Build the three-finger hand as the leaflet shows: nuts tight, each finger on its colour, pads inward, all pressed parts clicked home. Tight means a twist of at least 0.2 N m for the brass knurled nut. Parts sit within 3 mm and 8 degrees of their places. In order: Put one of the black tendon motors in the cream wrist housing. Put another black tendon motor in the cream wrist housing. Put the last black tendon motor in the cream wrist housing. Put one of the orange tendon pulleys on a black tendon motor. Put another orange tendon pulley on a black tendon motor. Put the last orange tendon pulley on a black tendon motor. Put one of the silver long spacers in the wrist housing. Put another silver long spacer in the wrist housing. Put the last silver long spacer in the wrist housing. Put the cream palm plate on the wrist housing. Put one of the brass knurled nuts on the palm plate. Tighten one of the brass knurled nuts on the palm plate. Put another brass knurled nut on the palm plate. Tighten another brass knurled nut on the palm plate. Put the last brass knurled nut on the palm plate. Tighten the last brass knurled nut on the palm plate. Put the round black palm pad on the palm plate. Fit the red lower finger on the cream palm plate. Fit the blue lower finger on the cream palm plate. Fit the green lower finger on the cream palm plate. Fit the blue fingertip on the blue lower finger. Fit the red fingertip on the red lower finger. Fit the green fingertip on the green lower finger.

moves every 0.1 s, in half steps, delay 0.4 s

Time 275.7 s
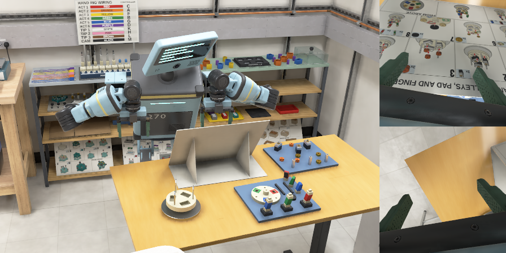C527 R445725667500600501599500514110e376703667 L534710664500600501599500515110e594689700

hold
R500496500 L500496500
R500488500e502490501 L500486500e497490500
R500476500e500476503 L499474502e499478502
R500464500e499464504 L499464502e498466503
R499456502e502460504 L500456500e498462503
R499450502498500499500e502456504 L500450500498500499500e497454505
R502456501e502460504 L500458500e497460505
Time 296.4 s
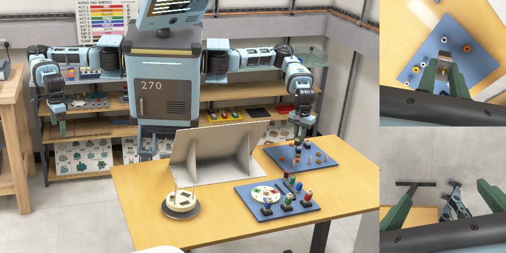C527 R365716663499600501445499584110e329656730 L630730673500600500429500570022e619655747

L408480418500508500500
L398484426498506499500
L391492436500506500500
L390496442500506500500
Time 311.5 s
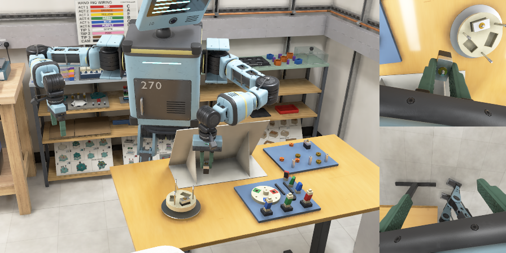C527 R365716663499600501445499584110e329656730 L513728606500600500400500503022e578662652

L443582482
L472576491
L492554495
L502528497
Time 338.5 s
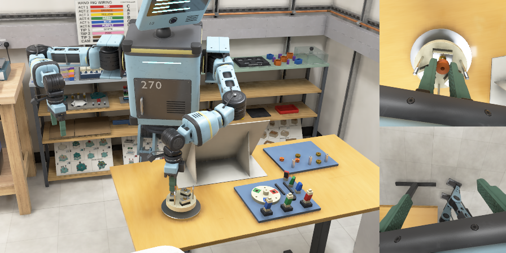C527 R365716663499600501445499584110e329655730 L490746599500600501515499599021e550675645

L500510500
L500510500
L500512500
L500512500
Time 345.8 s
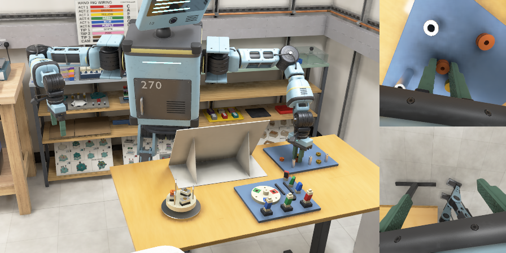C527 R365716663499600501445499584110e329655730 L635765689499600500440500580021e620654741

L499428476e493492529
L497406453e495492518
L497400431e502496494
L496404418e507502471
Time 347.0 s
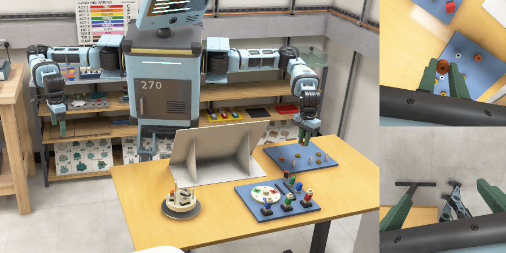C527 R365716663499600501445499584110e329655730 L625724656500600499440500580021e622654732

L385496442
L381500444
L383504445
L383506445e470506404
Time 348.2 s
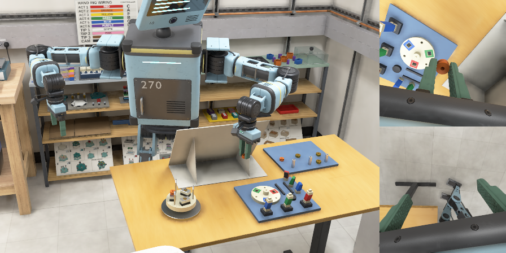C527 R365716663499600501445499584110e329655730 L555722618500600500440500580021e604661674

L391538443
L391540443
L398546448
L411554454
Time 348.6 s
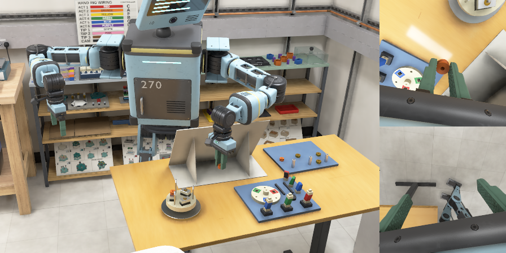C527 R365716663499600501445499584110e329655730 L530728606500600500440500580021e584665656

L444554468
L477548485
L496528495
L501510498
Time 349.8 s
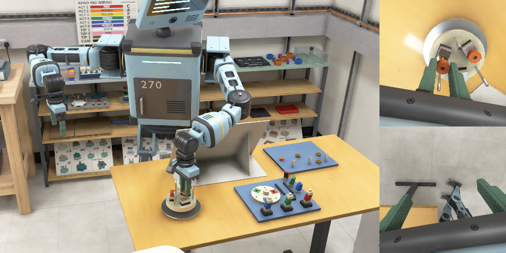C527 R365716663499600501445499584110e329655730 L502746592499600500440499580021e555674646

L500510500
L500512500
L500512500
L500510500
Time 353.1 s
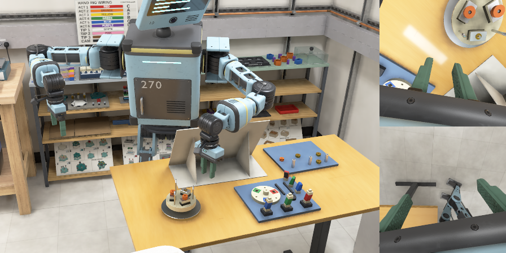C527 R365716663499600501445499584110e329655730 L532727605500600500428500569034e585665657

L612482544500482500500
L613486547503482499500e558480583
L613488547503484499500
L612490544500484500500
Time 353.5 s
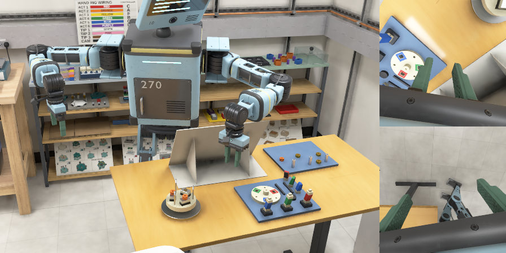C527 R365716663499600501445499584110e329655730 L554722613500600500421500561034e603662673

L614494545500484500500
L615494544500482500500
L615496544501482498500
L614498545501484498500
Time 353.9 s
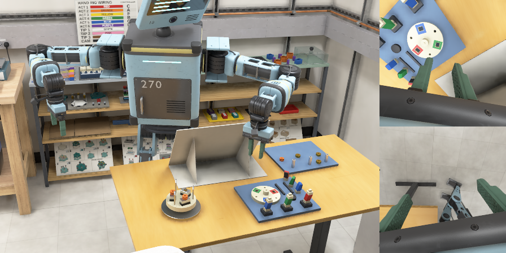C527 R365717663499600501445499584110e329655730 L581719624499600500413499549034e614659691

L613500547500484500500
L609502549500482500500
L606504557500480500500
L600504563500480500500
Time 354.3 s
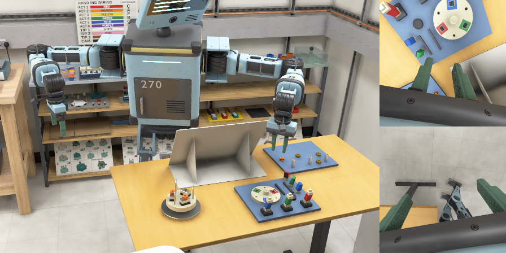C527 R365716663499600501445499584110e329655730 L603719632500600500408500539034e620656708

L587508578500478500500e504494572
L568514590501476498500
L532520602500476500500
L494522608500476500500
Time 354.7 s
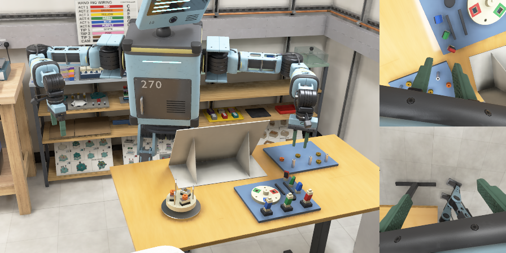C527 R365716663499600501445499584110e329655730 L628719646499600500403499524034e622654721

L461524604498480499500e480482599
L440524599501482498500e475486593
L434526593500484500500e471484584
L437532586502486501500e470484571
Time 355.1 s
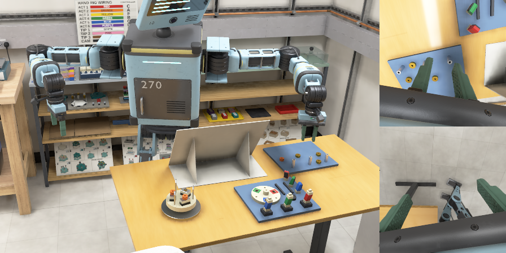C527 R365716663499600501445499584110e329655730 L633724669500600500400500506034e620651740

L456532560500490500500
L475532534502494501500
L490518512
L496506502
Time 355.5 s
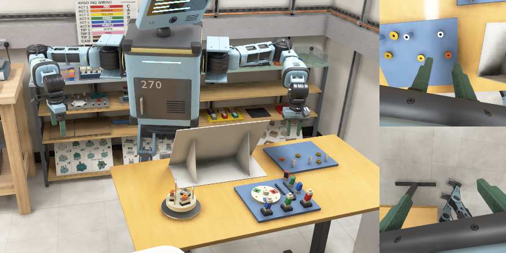C527 R365716663499600501445499584110e329655730 L621729686500600499400500495034e614647759

hold
hold
L502520501
L503544499
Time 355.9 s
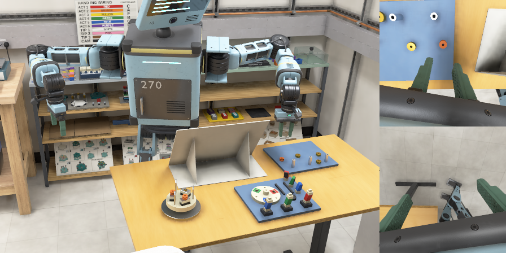C527 R365716663499600501445499584110e329655730 L617733691500600500400500493034e613647761

L501576498e516518472
L499598497498500499500e520524458
L499602497e521524449
L500596500e519522445
L498570499
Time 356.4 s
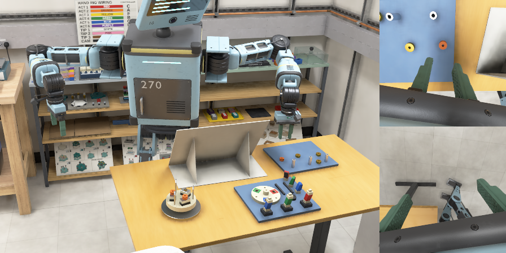C527 R365716663499600501445499584110e329655730 L617742691499600500400500492034e615649758

L499546502
L500522500
hold
hold
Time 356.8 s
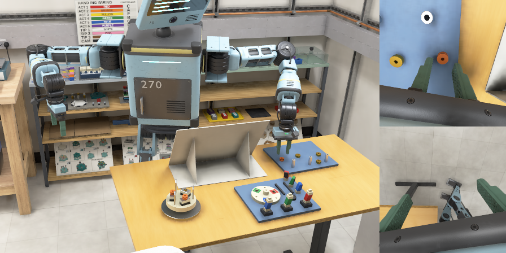C527 R365717663499600501445499584110e329655730 L617762691500600500400500493034e619653746

hold
L500500500500500500479
hold
hold
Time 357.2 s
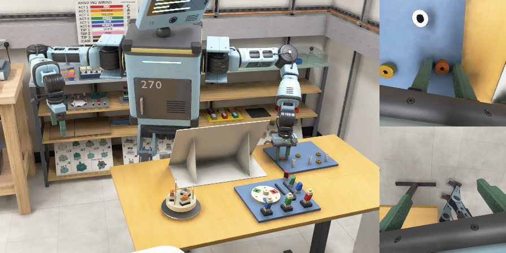C527 R365716663499600501445499584110e329655730 L617765691500600500400500492034e620654744

hold
L500490500
L500470500
L510444488500500500490
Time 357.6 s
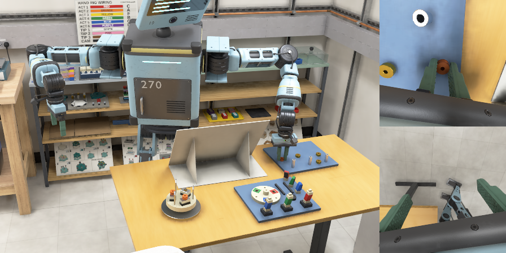C527 R365716663499600501445499584110e329655730 L617765691500600500400500492020e620654744

L527424465e494494520
L543418442e500502500
L555422426e506508480
L561428418
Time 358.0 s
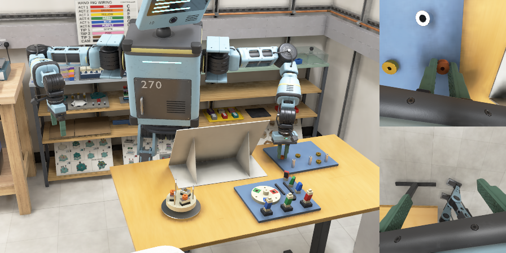C527 R365716663499600501445499584110e329655730 L618759690500600499400500492020e619652748

L562428416
L552428412
L534430408
L504436402
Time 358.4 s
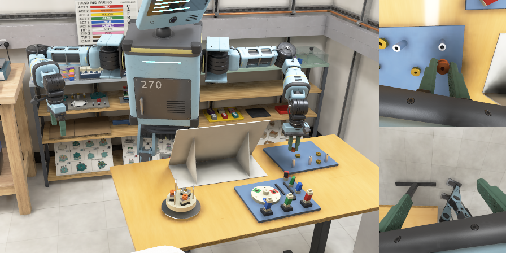C527 R365716663499600501445499584110e329655730 L631740672500600499400500493020e620653744

L468444403500500500500
L435456410
L411470420
L396482432
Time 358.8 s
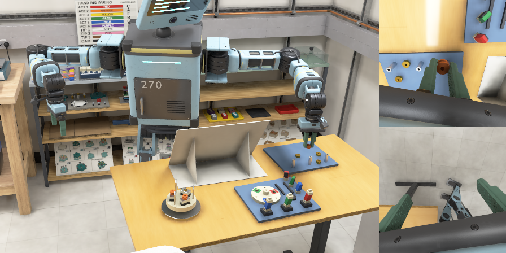C527 R365716663499600501445499584110e329655730 L636727655500600500400500493020e622654729

L390490442
L385494449
L382500454e486498434
L381502456e481498430
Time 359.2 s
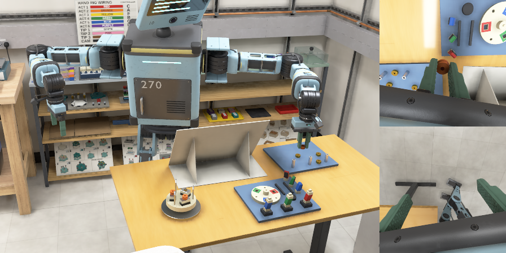C527 R365716663499600501445499584110e329655730 L618720637500600500400500493020e621656714

L383502457
L379508462
L382512461
L381514463
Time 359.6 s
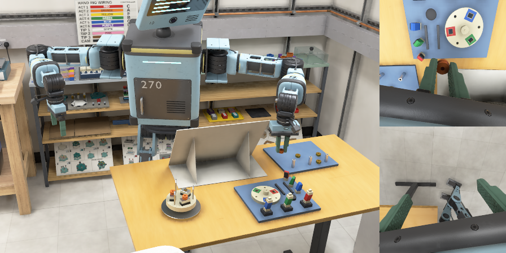C527 R365716663499600501445499584110e329655730 L590719626500600500400500493020e618656700

L380518465e451506418
L380520467e443506420
L379524469e436510422
L380530472
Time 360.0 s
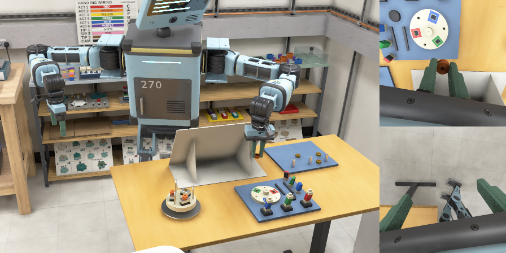C527 R365716663499600501445499584110e329655730 L567721619500600500400500493020e610658683

L382540476
L384540477
L384544480
L387548483
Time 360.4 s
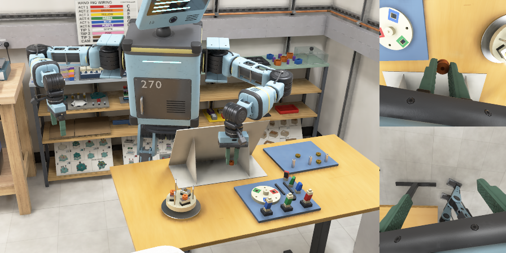C527 R365716663499600501445499584110e329655730 L541727612500600500400500493020e596660665

L391548484
L413544486e423522469
L444542490
L474530495
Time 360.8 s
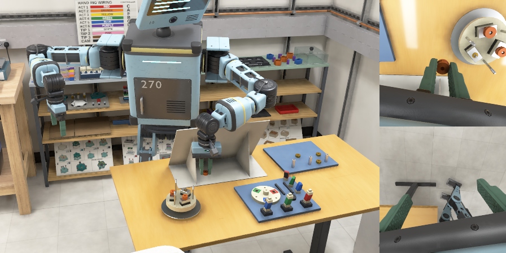C527 R365716663499600501445499584110e329655730 L513738608500600500400500493020e577667652

hold
hold
hold
L500500500
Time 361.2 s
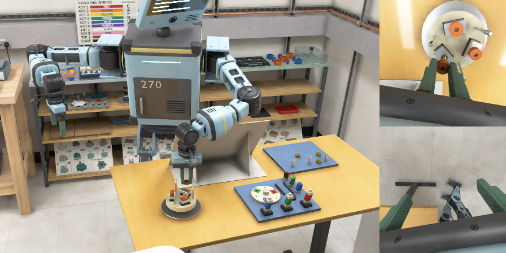C527 R365716663499600501445499584110e329655730 L502745606500600500400500493020e565671648

L500502500
L500506500
L501508498502500501500
L501508498
L500508500
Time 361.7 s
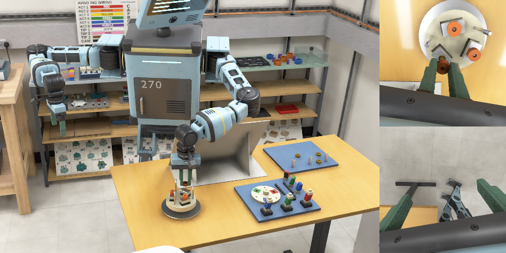C527 R365716663499600501445499584110e329655730 L502746606500600500400500493020e565672648

L500510500
L500510500
L500510500
L500510500
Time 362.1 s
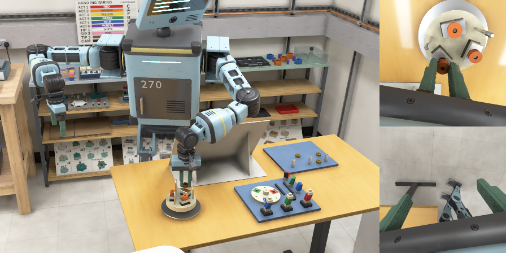C527 R365716663499600501445499584110e329655730 L502747606500600501400500493020e564673648

L500510500
L500510500
L500512500
L500512500
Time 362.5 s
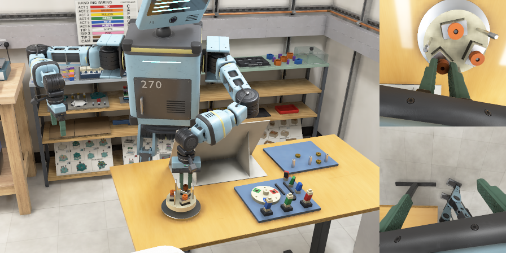C527 R365716663499600501445499584110e329655730 L502750606500600501400500493020e564674648

L499514502
L500500500
hold
hold
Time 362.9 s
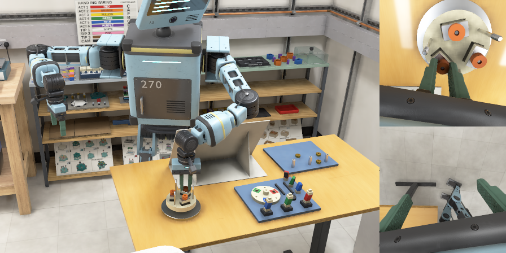C527 R365716664499600501445499584110e329655730 L502751606500600500400500493020e564674648

hold
hold
hold
L500500500500500500514
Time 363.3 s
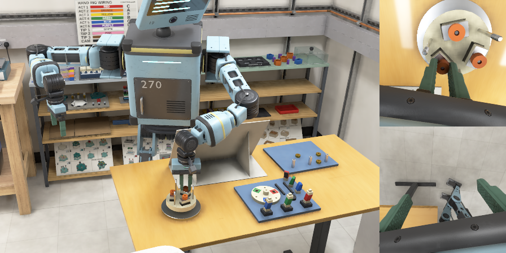C527 R365716663499600501445499584110e329655730 L502751606500600501400500493020e564674648

L499500502500500500510
hold
hold
hold
hold
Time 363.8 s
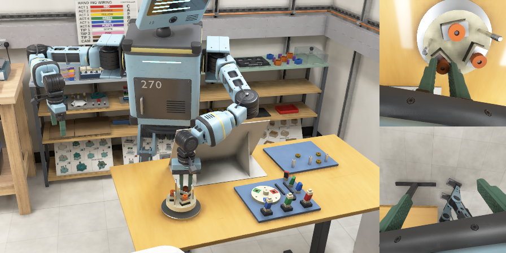C527 R365716663499600501445499584110e329655730 L502751606500600500400500493034e564674648

L500482500
L506460502
L531436508
L561428516500500500497
L588436522
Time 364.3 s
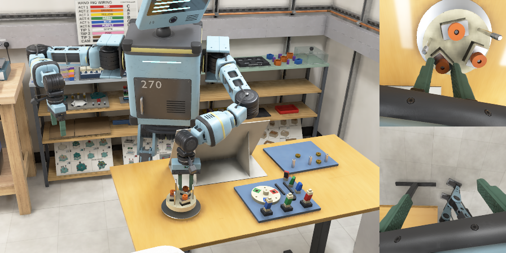C527 R365716663499600501445499584110e329655730 L502749606500600500400500493030e564674648

L606450528
L611458532
L613460531
L612462533
